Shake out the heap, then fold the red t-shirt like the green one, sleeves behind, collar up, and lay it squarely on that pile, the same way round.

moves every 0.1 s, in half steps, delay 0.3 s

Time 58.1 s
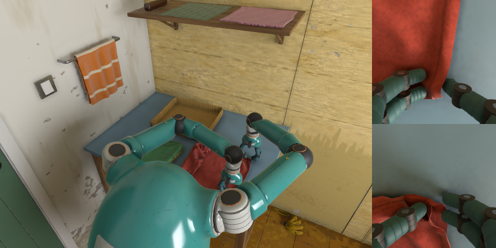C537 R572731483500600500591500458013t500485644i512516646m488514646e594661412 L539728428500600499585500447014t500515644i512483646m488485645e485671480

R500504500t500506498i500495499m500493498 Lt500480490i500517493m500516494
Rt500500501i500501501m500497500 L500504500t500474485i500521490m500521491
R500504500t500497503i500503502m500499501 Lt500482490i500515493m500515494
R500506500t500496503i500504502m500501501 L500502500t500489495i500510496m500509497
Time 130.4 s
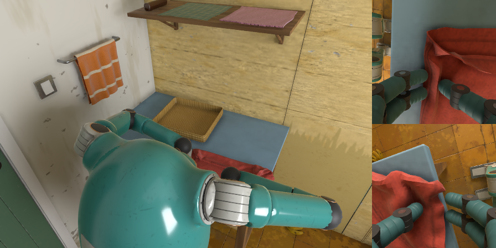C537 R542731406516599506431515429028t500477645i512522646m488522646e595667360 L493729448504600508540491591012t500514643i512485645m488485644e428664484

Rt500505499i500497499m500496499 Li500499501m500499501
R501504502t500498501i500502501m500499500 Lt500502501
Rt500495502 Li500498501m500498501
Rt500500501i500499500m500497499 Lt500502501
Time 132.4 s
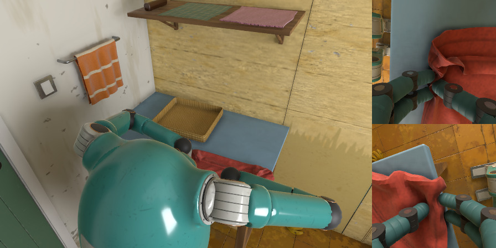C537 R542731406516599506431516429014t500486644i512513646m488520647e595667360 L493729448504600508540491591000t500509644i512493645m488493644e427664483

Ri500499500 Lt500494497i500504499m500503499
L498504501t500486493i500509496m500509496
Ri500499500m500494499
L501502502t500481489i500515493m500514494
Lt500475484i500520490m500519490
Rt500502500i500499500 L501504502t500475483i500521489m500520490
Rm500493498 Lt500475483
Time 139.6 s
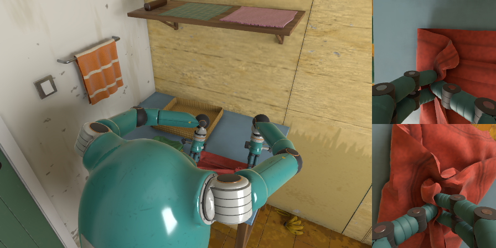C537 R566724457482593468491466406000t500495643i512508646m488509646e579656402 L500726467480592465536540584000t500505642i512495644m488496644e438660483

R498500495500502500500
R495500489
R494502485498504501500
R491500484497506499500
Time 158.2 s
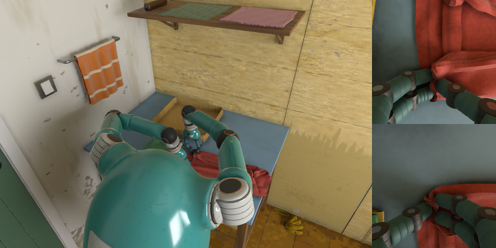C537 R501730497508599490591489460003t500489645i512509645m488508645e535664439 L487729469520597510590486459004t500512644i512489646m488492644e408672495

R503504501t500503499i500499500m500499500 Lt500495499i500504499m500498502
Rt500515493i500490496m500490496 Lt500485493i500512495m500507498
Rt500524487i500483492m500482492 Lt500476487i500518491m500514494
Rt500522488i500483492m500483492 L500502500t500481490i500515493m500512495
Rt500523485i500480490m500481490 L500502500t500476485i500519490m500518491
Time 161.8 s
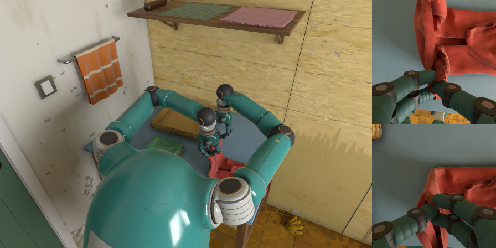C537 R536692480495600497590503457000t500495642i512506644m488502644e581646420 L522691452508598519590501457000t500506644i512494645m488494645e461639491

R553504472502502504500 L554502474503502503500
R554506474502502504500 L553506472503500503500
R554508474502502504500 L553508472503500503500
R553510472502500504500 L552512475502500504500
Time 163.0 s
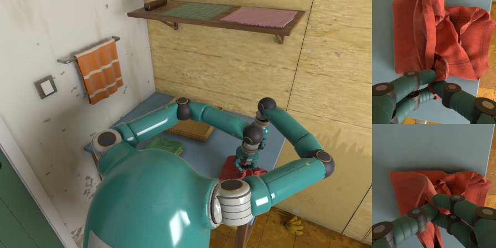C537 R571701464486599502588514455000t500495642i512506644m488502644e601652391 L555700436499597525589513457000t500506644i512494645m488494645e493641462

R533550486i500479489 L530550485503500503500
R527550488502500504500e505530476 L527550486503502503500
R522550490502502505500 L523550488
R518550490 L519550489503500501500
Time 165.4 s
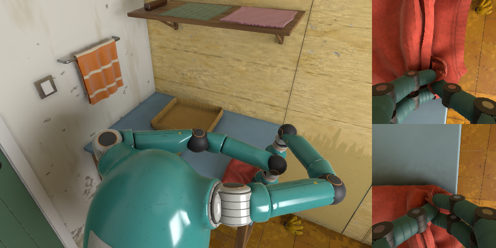C537 R586724456480598506586521454000t500495642i512506644m488502644e605663378 L571723428493595530588520457000t500506644i512494645m488494645e505656432

hold
Rt500521487i500482491m500486492 Lt500491495i500507497m500507497
Rt500508496i500493497m500496498 L502500499t500498499i500502500m500501500
R502498499t500494502i500503501m500507502 Lt500506501i500495501m500495501
Rt500491503i500506502m500510503 L502500499t500508502i500494502m500493502
Rt500490504i500507502m500512503 Lt500508502i500493501m500493501
Rt500492503 Lt500504501i500496501m500496501
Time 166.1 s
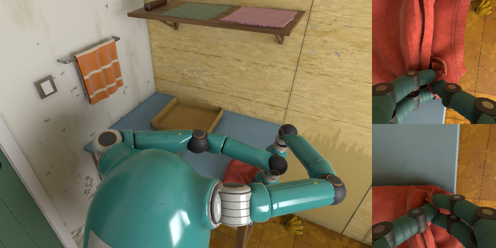C537 R587724456480598506586521454000t500495642i512506645m488503644e605663378 L572723428494595530588520457000t500506644i512494646m488494645e505656432

Rt500495501i500504501 Lt500503500i500496500m500496500
Rt500498500 L502498499t500502500m500498500
R502500499
Rt500499500i500502500m500501500 Lt500502500i500498500m500498500
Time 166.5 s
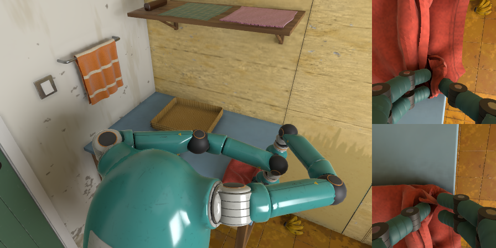C537 R587724456480598506586521454012t500485646i512513647m488514647e605662377 L572723428494595530588519457010t500514646i512487647m488487647e505656432

Rt500498500i500503500m500502500 Lt500503500i500497500m500497500
Lt500502500i500498500m500498500
hold
Lt500502500i500498500m500498500
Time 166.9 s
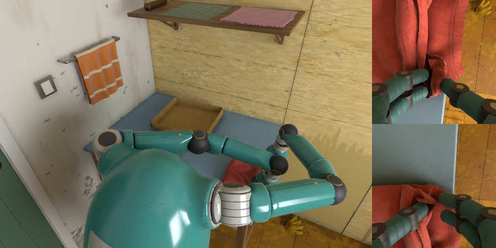C537 R587724456480598506586521454014t500484646i512515647m488515647e605662377 L572723428494595530588520457014t500516646i512485647m488485646e505656431

R500498500t500497500i500502500m500503500 Lt500503500i500497500m500497500
R502498499i500502500 L502500499
hold
hold
hold
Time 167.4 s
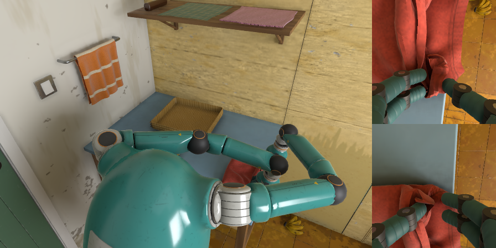C537 R587723456480598506586521454019t500481646i512518647m488518647e605662377 L572723428494595530588520457021t500520646i512482647m488482646e505656431

R505490498497500497500t500499500i500501500 L504490498497500497500
R509478496494500492500t500498500i500503500m500502500 L507478497494502492500t500502500i500498500m500498500
R507464497492500486500 L505464498492502486500
R499454498490500482500t500497500i500503500m500503500 L498452501490502482500t500503500i500497500m500497500
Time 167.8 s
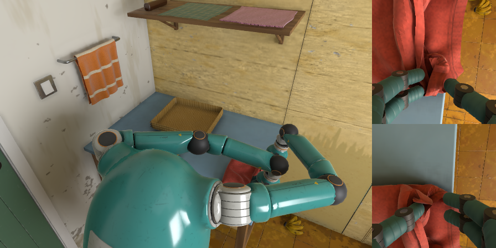C537 R587723455480598506586520454023t500480646i512519647m488519647e605662378 L572723427494595529588519457023t500521646i512481647m488481647e505655431

R485444506489500481500 L486442508487502481500
R471442515489498481500t500497500i500503500m500503500 L473440512488502483500t500503500i500497500m500497500
R464454518491498484500 L465454515490502487500
R462472517493500488500t500497500i500503500m500503500 L463472516492502491500t500503500i500497500m500497500
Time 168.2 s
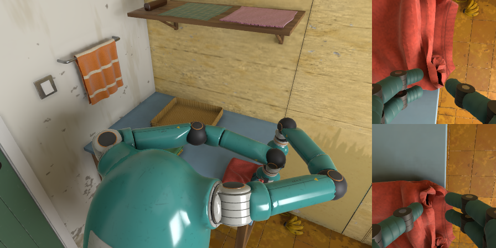C537 R588714455491600500588508453028t500477646i512522647m488522647e605656382 L573714427505597524589507454027t500523646i512479647m488478647e501649447

R460486518494500492500 L461486520494500492500
R459492522495500493500t500498500i500502500m500503500 L459492520495500493500t500502500i500497500m500497500
R454496525495498493500 L455494522495500493500i500498500m500498500
R450496526495498493500t500498500i500502500m500502500e477488547 L454494525493500494500t500502500i500498500m500498500
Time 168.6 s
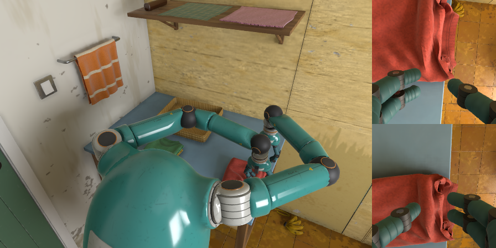C537 R581706459502600493589495454033t500474646i512525647m488524647e601654392 L566705431515597517588494453033t500526646i512476647m488476647e493645463

R448498527496498495500e473480549 L451496528494498496500
R445498529497498497500t500498500i500502500m500502500e471474548 L447496530497498497500t500502500i500498500m500498500
R442498532498498496500e467480549 L443498529497498497500
R440500533498496496500t500498500i500502500 L440500533495498498500t500502500i500498500
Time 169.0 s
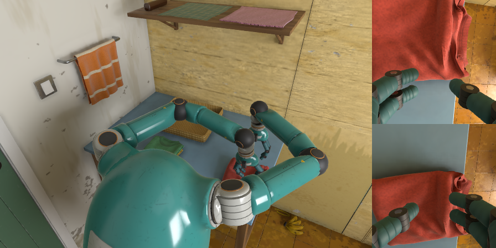C537 R570705464507599490589489455037t500472646i512526647m488527647e596651402 L556703436521597514588488454037t500528646i512473647m488473647e484645475

R438498534 L441498535495498498500t500501500m500499500
R440498533497498499500 L442498532497498499500
R453500527e466488537 L454500525498498501500
R469502518500498500500e477480523 L469500518
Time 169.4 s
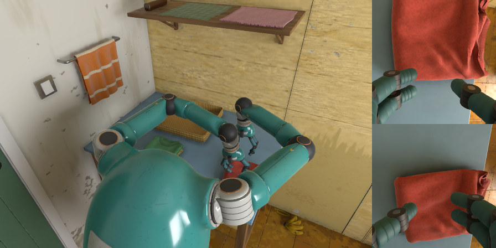C537 R558704471510599488589486457041t500470646i512528647m488528647e588649413 L543703442523597511588484456041t500530646i512472647m488472647e471645486

R484500509e491484508 L484500509
hold
hold
hold
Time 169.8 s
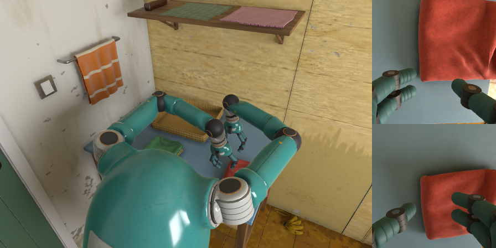C537 R548704476511599487590485459042t500470646i512529647m488528647e582646419 L534703447524597510589483457042t500530646i512471647m488471647e464646490

R501510497t500501500i500499500 L501510497497498499500i500501500
R500522496497498499500i500498499m500498499 L500524496t500499500m500501500
R502538495497498497500t500502500 L502540495497498497500t500495499i500504499m500504499
R502548495498500496500 L502548495497498497500t500498500i500502500m500502500
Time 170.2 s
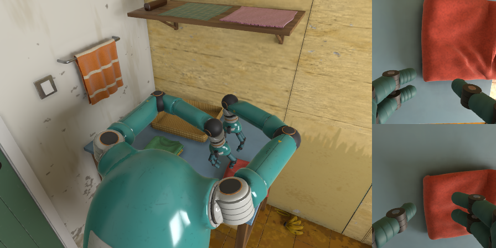C537 R548704476511599488590485459042t500470646i512529647m488528647e582646419 L534703447524597510589483457042t500530646i512471647m488471647e464646490

R502554495498500496500t500505499i500497500m500497500 L499554494497498497500t500494499i500505499m500505499
R501554497t500501499i500499500m500499500 L500554496497500497500t500501500i500500501m500500501
R500552500 L499554498t500501500i500499500
R500552500t500499500m500501500 L500552500i500499500m500499500
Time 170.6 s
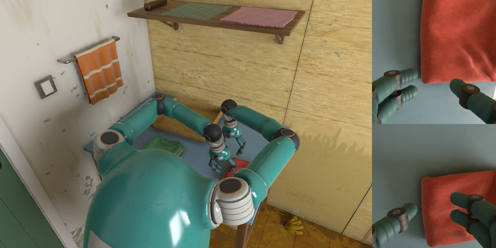C537 R549713474513598486590482460039t500471646i512527646m488527646e582651420 L535712446525597508589480459037t500527645i512473646m488474646e463653490

R500542500 L500542500
R500530500 L500528500
R500514500 L499514498
hold
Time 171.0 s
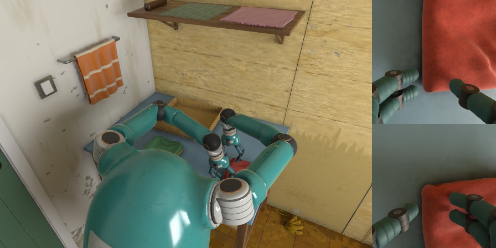C537 R549725474514598486590482460037t500473645i512526646m488526646e581657420 L535724446526596507589479459036t500527645i512474647m488474647e463660490

L500500500
hold
hold
R500502500 L500502500
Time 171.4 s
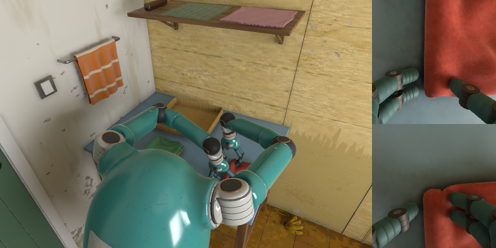C537 R549728474514598486590482460037t500473645i512526646m488526646e581658420 L535726446526596507589479459036t500527645i512474646m488474646e463662490

R500504500
R500506500 L502504499
R502506499 L503504501
L501504502
R500504500 L500504500
R500504500i500501500 Lm500499501
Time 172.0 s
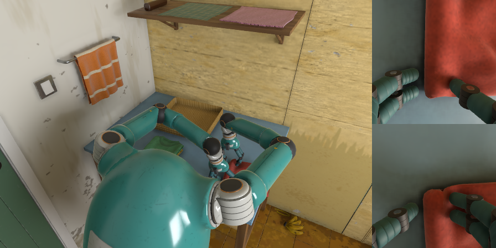C537 R549728474514598486590482460037t500473645i512526646m488526646e581658420 L535727446526596507589479459036t500527645i512474646m488474646e463662489

Lm500498501
R502502499
hold
R500504500t500507498i500495499m500495499 Lt500494499i500504499m500503500
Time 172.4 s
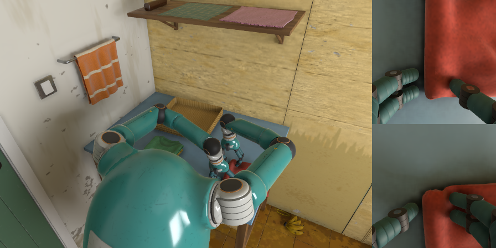C537 R549729474514598486590482460037t500473645i512527646m488526646e581659420 L535727446526596507589479459036t500527645i512474646m488475646e463662489

Rt500502500i500498500m500498500 Lt500486496i500511497m500510498
Rt500509498i500493499m500493499 Lt500478492i500517495m500516495
Rt500516495i500487497m500487497 Lt500482494i500514496m500514496
R500502500t500525489i500479493m500479493 L501502502t500508503i500495502m500495502
Rt500519493i500483495m500483495 Lt500517506i500489504m500490504
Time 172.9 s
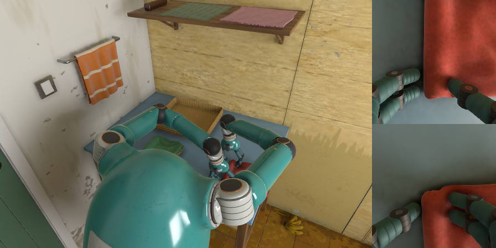C537 R549730474514598486590482460032t500476644i512525646m488524646e581659420 L535727446526596507589479459023t500519643i512480645m488480645e463662489

Rt500507498i500491498m500492498 L500504500t500519506i500487504m500488504
R500502500t500501501i500497500m500496500 L502504499t500513504i500495502m500494502
R500504500t500499502i500498501m500498501 Lt500508502i500499500m500494502
Rt500498502i500500501m500499501 Lt500504501i500502500m500494502
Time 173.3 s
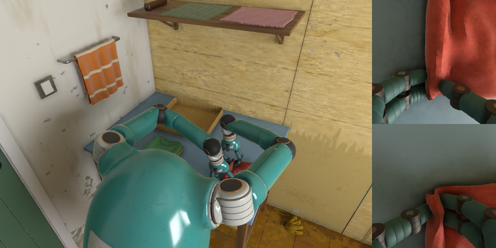C537 R549730474514598486590482460006t500491640i512513643m488513643e581659420 L535728446526596507589479459024t500521645i512480646m488481645e463662489

Rt500498502i500501501m500500501 Lt500501500m500493502
R502504499t500498502m500501501 Lt500494499i500503500m500497502
Rt500497501i500502501m500502501 Lt500488496i500506498m500503500
Rt500495501i500505501m500505501 L498504501t500476492i500514495m500512497
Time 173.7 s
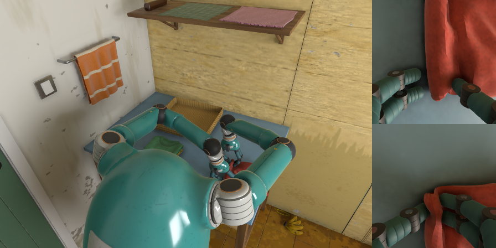C537 R549730474514598486590482460010t500487643i512514645m488513645e581659420 L535728446526596507589479459034t500530647i512477647m488481645e463662489

Rt500493501i500506502m500506501 Lt500469485i500522491m500521492
Rt500494501i500507502m500507501 Lt500478490i500517494m500517494
Ri500506502m500506502 Lt500492497i500508498m500509498
Rt500496501i500505502m500505502 L503502501t500498500i500503500m500503500
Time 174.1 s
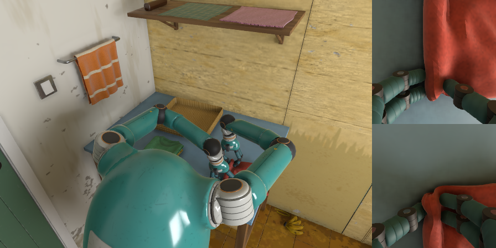C537 R549730474514598486590482460017t500482645i512516645m488516645e581659420 L535728446526596507589479459005t500511641i512488643m488489643e463663489

Ri500505501m500505501 Lt500503503i500499502m500499502
Ri500504501m500504501 Lt500505503i500497502m500497502
Rt500496501 L500504500
hold
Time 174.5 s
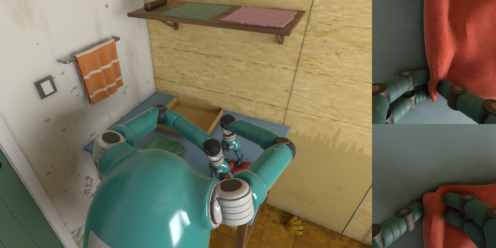C537 R549730474514598486590482460024t500480645i512520647m488520647e581659420 L535728446526596507589479459006t500512642i512488644m488490644e463663489

Lt500502501
Rt500500501i500498500m500498500
R500504500t500506498i500494498m500494498 Lt500502501i500499500m500497501
Rt500516494i500487495m500487495 Lt500503502i500497501m500494502
Rt500521491i500483494m500483494 Lt500504502i500496501m500493502
Rt500516493 Lt500504501m500492502
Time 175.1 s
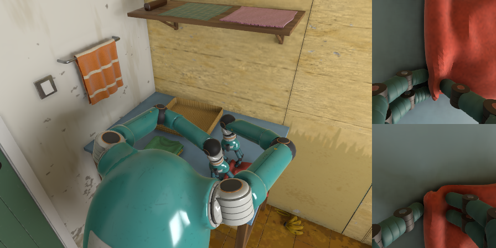C537 R549730474514598486590482460024t500480645i512521647m488520647e581659420 L535728446526596507589479459011t500515644i512486646m488489645e463663489

R500502500t500508497i500492498m500492498 Lm500491502
R500504500t500503499i500495499m500495499 Lt500503500m500490502
Rt500501501i500498500m500497500 Lm500489502
Rt500499502i500499501m500499501 Lt500503501m500489503
Rt500498502i500500501m500500501 Lm500489503
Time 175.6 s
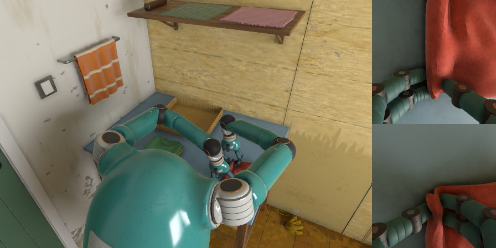C537 R549730474514598486590482460007t500490642i512513644m488513644e581659420 L535728446526596507589479459017t500519645i512482647m488487645e463663489

Rt500500501i500499500m500499500 Lt500499501i500501500m500495503
Ri500499500 Lt500490497i500508498m500502500
Rt500499500m500499500 Lt500480491i500515494m500511496
Ri500500501m500500501 Lt500475488i500520492m500516494
Rt500501500i500499501m500499501 Lt500481491
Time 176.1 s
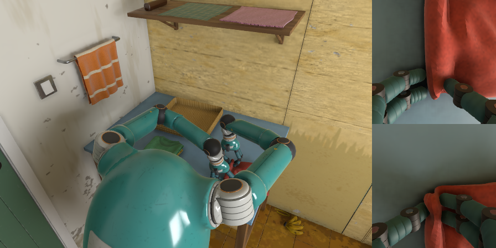C537 R549730474514598486590482460009t500487644i512514645m488514645e581659420 L535728446526596507589479459017t500518646i512484646m488485645e463663489

Rt500506498i500495499m500495499 Lt500485493i500513495m500512496
R502504499t500513495i500490497m500490497 Lt500486493i500512495m500511496
Rt500514494i500489496m500489496 L501504502t500487494i500511496m500510497
R500504500t500510496i500491497m500491497 Lt500489495i500510496m500508497
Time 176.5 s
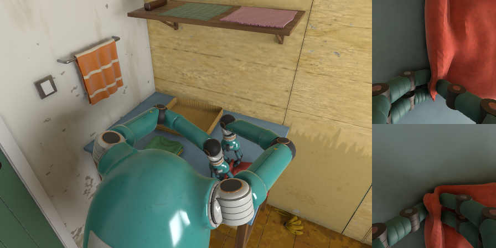C537 R549730474514598486590482460009t500487644i512513645m488513646e581659420 L535728446526596507589479459003t500510642i512490644m488490644e463663489

Rt500507497i500494498m500493498 Lt500490496i500509497m500507498
Rt500508497i500493498 Lt500488495i500511496m500509497
Rt500515493i500487495m500487495 Lt500479489i500518492m500516493
Rt500521489i500482493m500482492 Lt500476486i500520490m500518491
Rt500527483i500477489m500477488 Lt500474484i500522489m500520490
Rt500528482i500476488m500476488 Lm500520490
Lt500474484
hold
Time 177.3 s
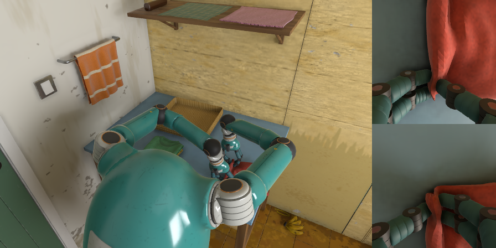C537 R549730474514598486590481460004t500490644i512511645m488512645e581659420 L535728446526596507589479459002t500509643i512491645m488491644e463663489

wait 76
R502496499 L502494499501498502500
R504484498501500502500 L504482498502498504500
R507466497503500501500 L508466499503498503500i500522489m500520490
R511452495503500503500 L511454495504498505500t500479488i500518492m500517493
R510446493503500503500 L511446495505498507500t500484492i500514494m500512495
R510444493503500503500 L514442496504498505500t500490495i500510496m500508497
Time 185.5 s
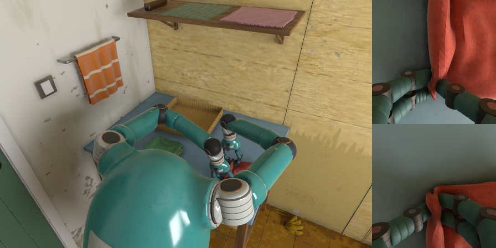C537 R550727473513598486590482460004t500490644i512511645m488512645e582657418 L536726446525597508589480460001t500509643i512491645m488491644e465660489

R511442495503500503500 L512442497504500505500t500490496i500509497m500507497
R511442495502500505500 L511444495505500507500
R511442495502500505500 L511442495503500507500
R512442493502500505500 L513442494503498507500t500489495i500510496m500508497
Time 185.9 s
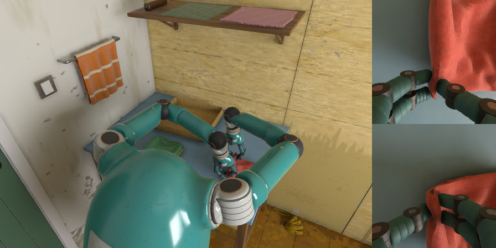C537 R552715472511599489590485459004t500490644i512511645m488511645e586651415 L538714445521597511591485460002t500510643i512490645m488491645e470652486

R510442493502500505500 L513442494504498509500
R511440495501500508500 L513440494504500509500
R511442495501500508500 L511442495504500509500
R511442495503500507500 L509442496503500507500
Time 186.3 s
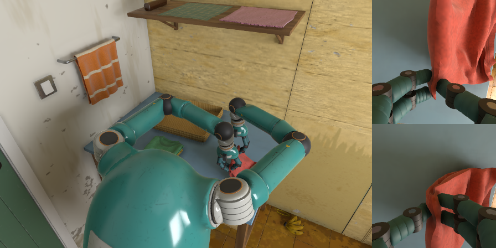C537 R554702471507599492591490459004t500490644i512511645m488511645e589645411 L541701444516598514591491461002t500510643i512490646m488491645e475643483

R508444494503500507500 L510442498502500505500
R507442497502500505500 L508444499502500505500
R505444498502500505500 L504446498
R503446501502502505500 L501444502503504501500t500489495
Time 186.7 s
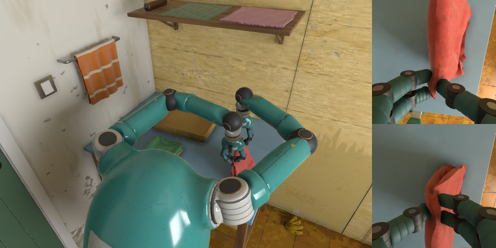C537 R557689470501600494591496459004t500490644i512511645m488511645e591639408 L543687443510598516592498460002t500510643i512490646m488490645e479635478

R502444505502508504500e494456496 L496442511503510501500e489460496
R500440509502514504500e488448499 L488442518502514504500e477444502
R499442512502522504500e487460501 L481442526502520504500e469448509
R499448513501526502500e485462505 L476446530502524504500e465466515
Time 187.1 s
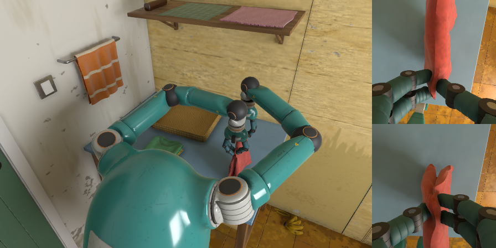C537 R557677470497600496591501458004t500490644i512511645m488511645e591633407 L543675443508598518591500458002t500510643i512490646m488490645e479627476

R498458516501526502500e483460505 L475458533502526504500e463470516
R496470517501526502500e486472502 L476472535502526504500e461470515
R496482515502524504500 L477482532501524502500e462482519
R496492515501522502500 L477490532503522501500i500510496
